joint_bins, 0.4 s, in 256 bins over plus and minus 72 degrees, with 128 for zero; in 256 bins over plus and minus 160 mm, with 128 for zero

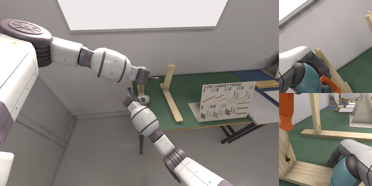R joints 33 0 -39 84 -33 -94 125, 723 -5 820, 53 9 -84, 15 -99 -1, 34, tips 22 21 153, 22 94 155, 9 56 79. L joints 107 25 -120 104 -152 70 -70, 767 8 1032, 34 4 -94, -94 -9 -34, 11, tips 24 -43 152, 35 -78 155, 9 -70 153. Torso joints 556. Base. Head 2 46. Camera 126 3 1537, 69 3 -72, 4 -100 0

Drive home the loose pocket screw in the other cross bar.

128 128 128 128 128 128 128 41 129 128 128 128 128 128 128 128 128 123 127 140 131 140 156 158 0 127 128 128 128 128 128 128 128 128 128 128 128 128 128 128
